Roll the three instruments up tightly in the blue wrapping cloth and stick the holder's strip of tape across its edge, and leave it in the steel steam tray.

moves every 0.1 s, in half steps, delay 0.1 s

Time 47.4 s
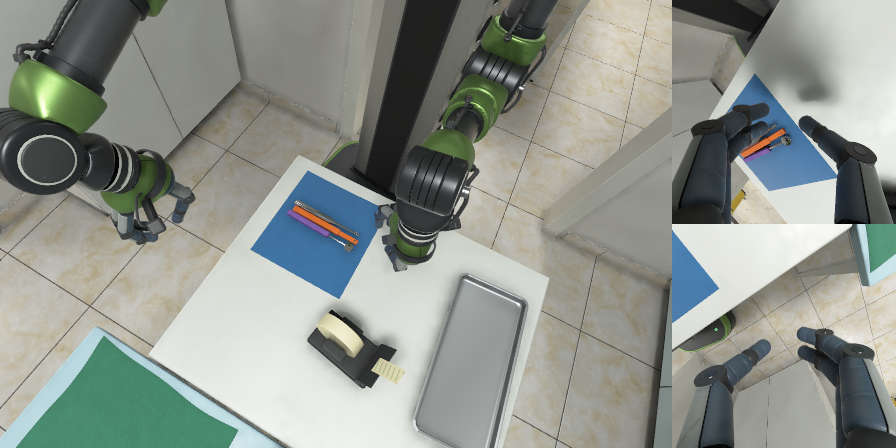C563 R435634317493600498418493443029t500477645i512522646m488522646e458540380 L530652321491591541518542411032t500525645i512476646m488475647e577613386

R503502503502504501500
R503506497500508503500
R504510495499512504500e507540511
R507514495496516505500e508536509
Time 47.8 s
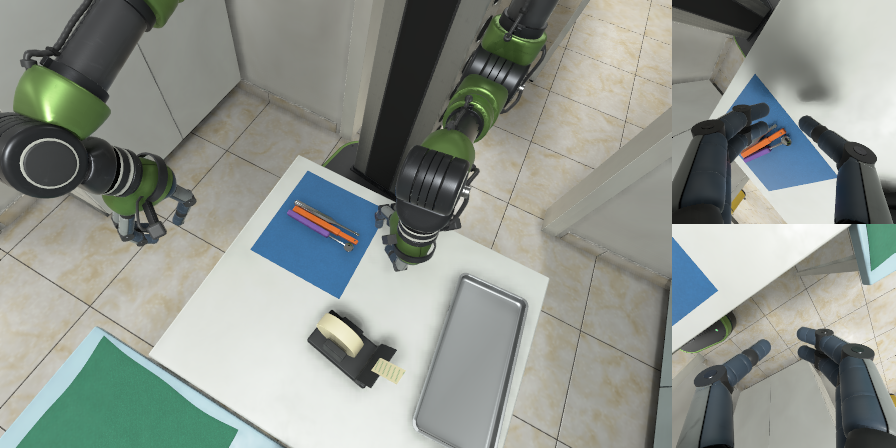C563 R435636316491600499416492446029t500477645i512522646m488522646e459547381 L530652321491591541518542411032t500525645i512476646m488475647e577614386

R508516493496522505500e511544514
R514518496496526505500e515570523
R518522499496530505500
R523520503496532505500
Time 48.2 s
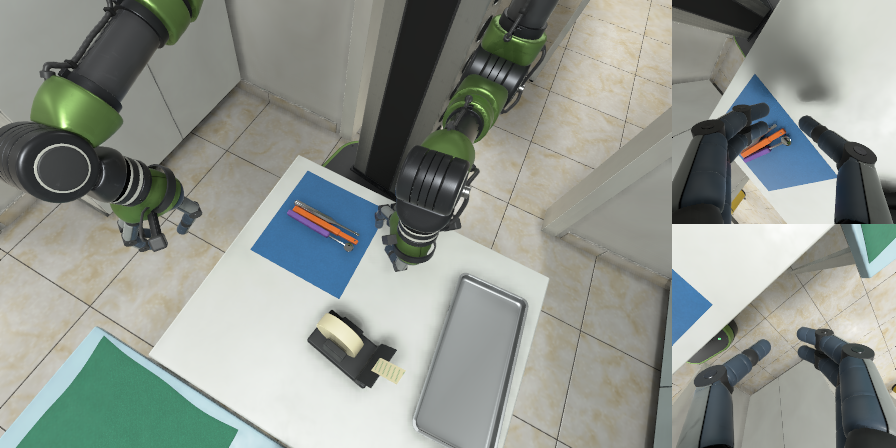C563 R437639314488599498410489459029t500477645i512522646m488522646e461557384 L530652321491591541518542411032t500525645i512476646m488475647e577614386

R527520509496534505500
R533516516495534503500
R540514524496536502500
R543510532497536500500
